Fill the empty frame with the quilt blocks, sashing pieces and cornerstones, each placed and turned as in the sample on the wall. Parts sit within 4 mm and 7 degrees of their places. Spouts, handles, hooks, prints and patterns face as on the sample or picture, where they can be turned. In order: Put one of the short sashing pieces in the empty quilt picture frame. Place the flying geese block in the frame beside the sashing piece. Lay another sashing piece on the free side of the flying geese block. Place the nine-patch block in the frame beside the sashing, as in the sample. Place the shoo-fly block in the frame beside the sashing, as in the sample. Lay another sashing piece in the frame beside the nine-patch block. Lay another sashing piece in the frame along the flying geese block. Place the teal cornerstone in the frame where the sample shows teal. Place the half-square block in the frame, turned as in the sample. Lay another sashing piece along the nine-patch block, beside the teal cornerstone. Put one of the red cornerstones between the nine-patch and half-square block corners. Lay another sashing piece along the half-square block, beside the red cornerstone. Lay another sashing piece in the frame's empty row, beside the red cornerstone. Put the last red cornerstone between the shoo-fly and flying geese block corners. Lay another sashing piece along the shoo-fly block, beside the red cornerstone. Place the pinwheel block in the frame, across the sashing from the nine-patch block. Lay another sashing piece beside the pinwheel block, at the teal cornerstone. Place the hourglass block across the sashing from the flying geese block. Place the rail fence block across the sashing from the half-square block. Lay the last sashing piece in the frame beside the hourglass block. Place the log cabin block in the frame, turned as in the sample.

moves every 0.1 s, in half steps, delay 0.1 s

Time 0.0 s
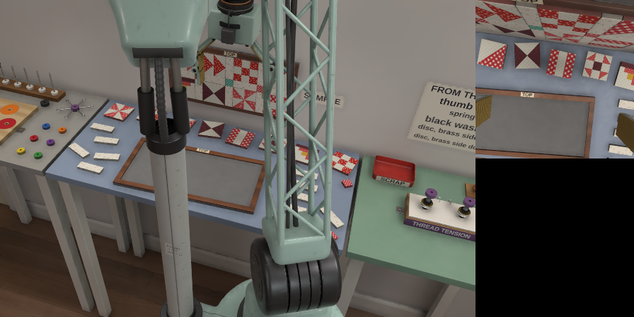C542 R504682527500600500595500469176e522529433

hold
R503498492
R509494481
R523484459
R536474434
R545468417
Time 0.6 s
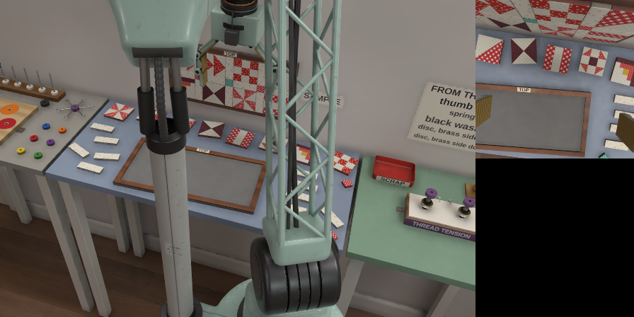C542 R508680521500600500595500469176e524527428

R548468413
R548470415
R546470413
R548470413
R548470413
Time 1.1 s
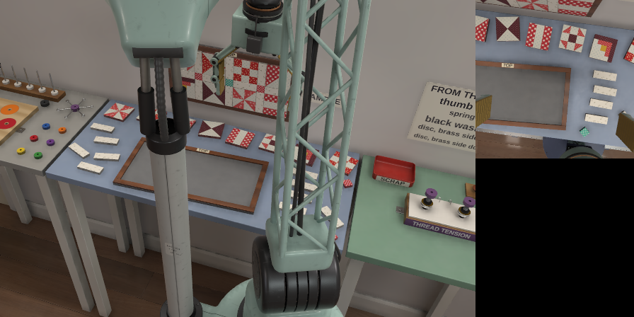C542 R520672498499600502595502469176e530520403

R545470417
R543470421
R534476436
R525484458
R513494479
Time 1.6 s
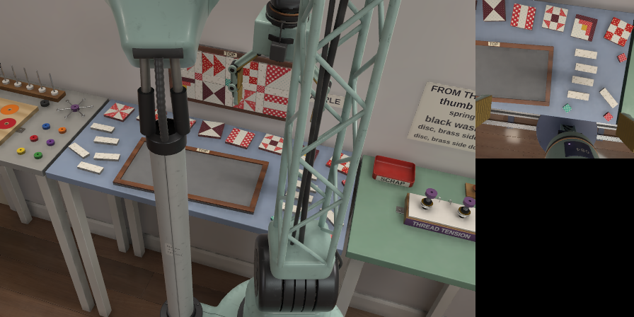C542 R530665478499600502595502469176e533518378

hold
hold
hold
hold
R493502514
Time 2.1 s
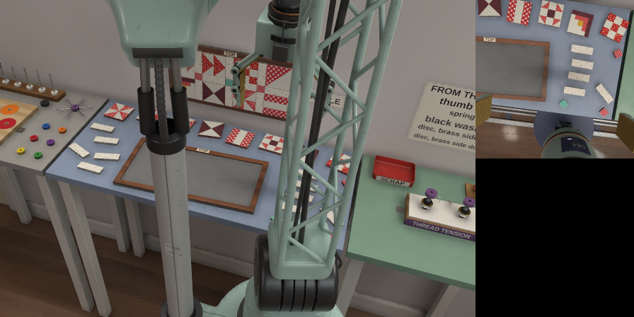C542 R531664477500600500595500469176e533518376

R486504533
R470510562
R456516585
R446518599
R443518601
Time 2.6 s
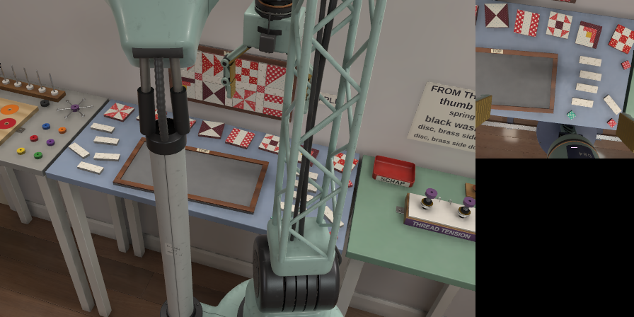C542 R524667491501600499595499469176e532519389

R440516598
R438518598
R434516596
R430516596
R428516594
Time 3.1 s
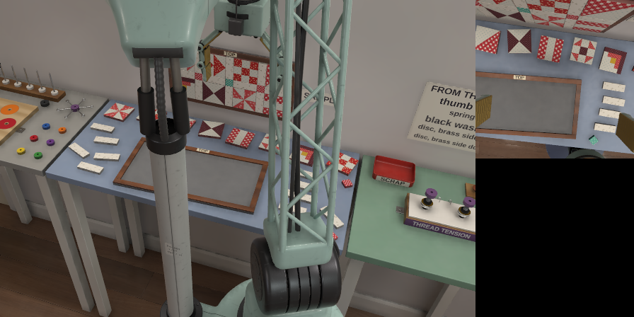C542 R508671517502600498595498469176e526524417

R424516593
R422514593
R418514591
R415514581
R411514568
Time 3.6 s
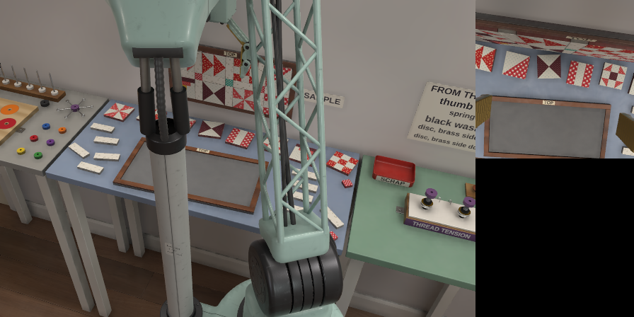C542 R487675541502600498595498469176e515533441

R419514547
R432512530
R441512518
R443510516
R443512514
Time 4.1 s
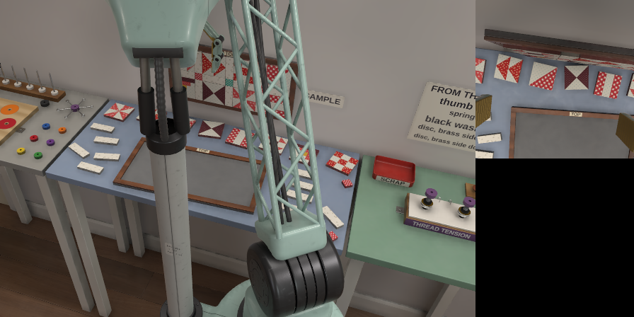C542 R468678551501600499595498469176e505540453

R445512511
R443512506
R444512502
R446512497
R450510491
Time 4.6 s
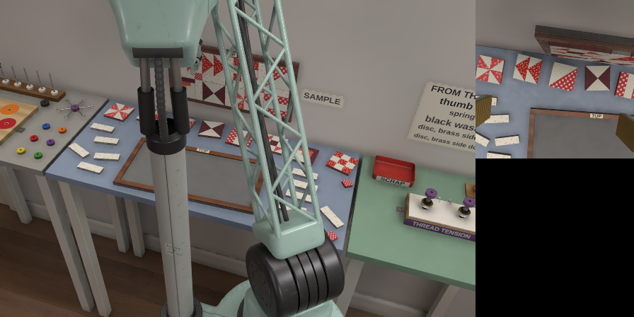C542 R453682553501600499595499469176e497544457

R455510487
R455510485
R457510485
R455510485
R459510485
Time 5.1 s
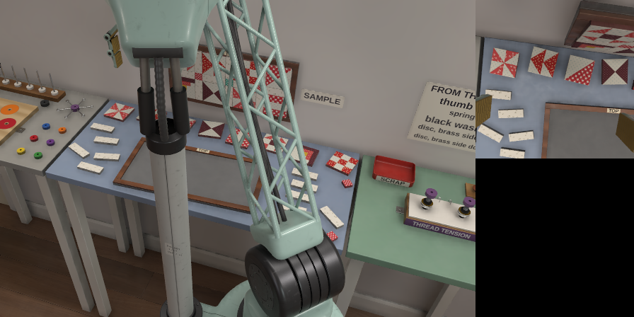C542 R441684549501600500595499469176e490546457

R459510483
R461508483
R461508485
R463508486
R463510486
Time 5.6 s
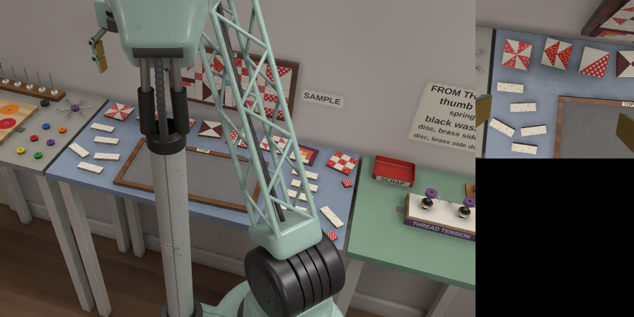C542 R430687545501600500595499469176e485548456

R465508484
R465508484
R467506484
R467508486
R467506486
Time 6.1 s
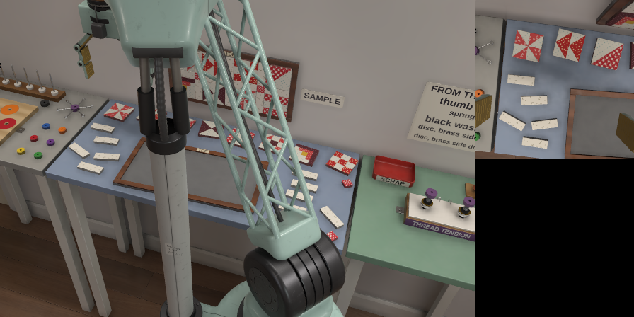C542 R421689541501600500595499469176e480549455

R469506486
R471506486
R469506484
R471506484
R473504484
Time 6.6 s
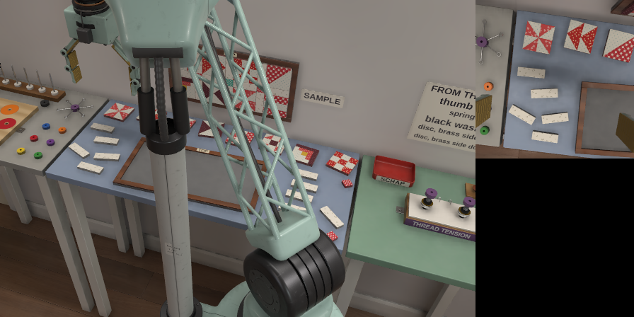C542 R412691537500600500595500469176e475550454

R473506486
R473506484
R475506484
R477504484
R477504486
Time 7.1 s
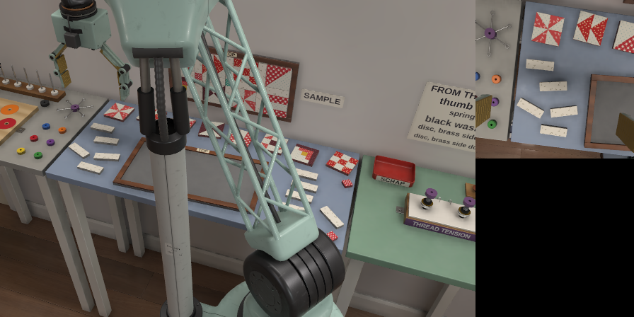C542 R406692533500600500595500469176e471551453

R475504486
R477504484
R477504484
R479502487
R479502487
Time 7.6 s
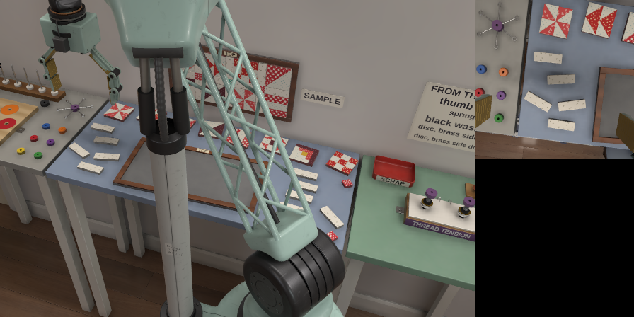C542 R399693529500600500595500469176e468552451

R479502485
R479502487
R481502487
R481502487
R481500487
